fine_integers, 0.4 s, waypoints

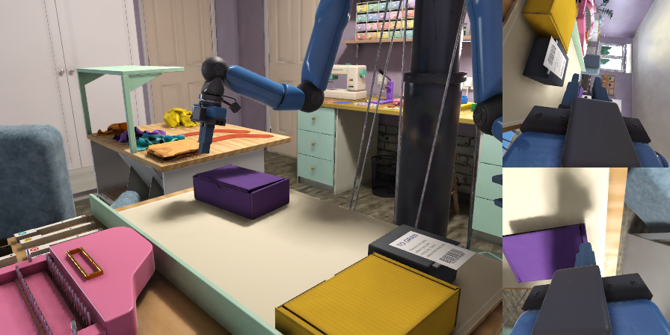R 554 -315 147, 26 3 -97, 16 -99 1, 0. L 448 419 186, 76 -63 -15, 2 -20 98, 28. Base. Camera 1143 640 423, -60 -75 -29, -78 63 -3
55384,-31453,14686,-30944,-2566,-4072,0,44823,41930,18639,16600,6425,7523,2800,0,0,0

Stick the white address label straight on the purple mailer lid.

55374,-31679,14606,-30917,-2558,-4071,19,44810,41718,18731,16622,6418,7540,2800,827,5141,-391
